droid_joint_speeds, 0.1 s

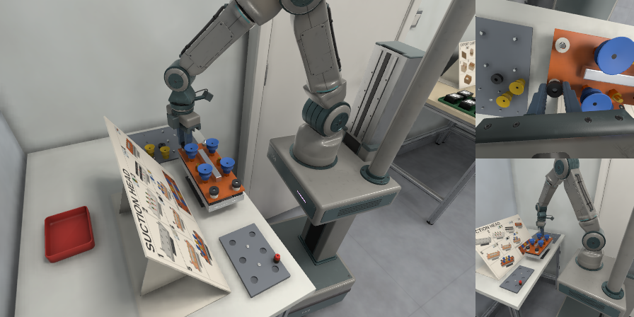R joints -9 23 -28 117 16 43 128, 481 -108 109, 0 0 -100, -40 92 0, 26. Torso joints 526. Base. Camera 586 591 621, -30 -72 -63, -94 33 7

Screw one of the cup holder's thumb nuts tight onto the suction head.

[0.38, -0.07, 0.47, 0.01, -0.28, -0.05, -1.84, 0.63, 0.000, 0.000, 0.000, 0.00]
